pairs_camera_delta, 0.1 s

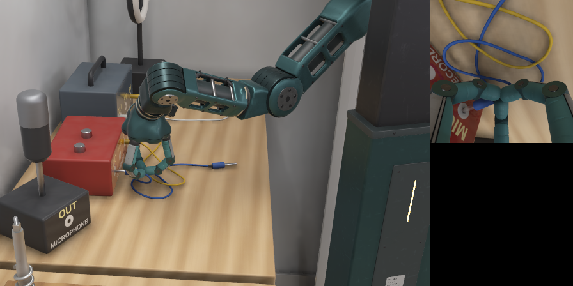R -148 67 1253, -10 89 44, 51 42 -75, 2, tips 0 -9 136, 6 3 135, -10 6 137. Base. Camera 649, 3 -90 -44

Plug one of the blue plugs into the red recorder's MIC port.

position x=-10 y=-2 z=+0 rotation rx=-0.1 ry=+0.0 rz=+0.1 grip=-2 thumb thumb_x=+0 thumb_y=+3 thumb_z=-2 index index_x=-2 index_y=-1 index_z=-1 middle middle_x=+6 middle_y=-3 middle_z=-4 | base forward=+0 left=+0 turn_left=+0.0
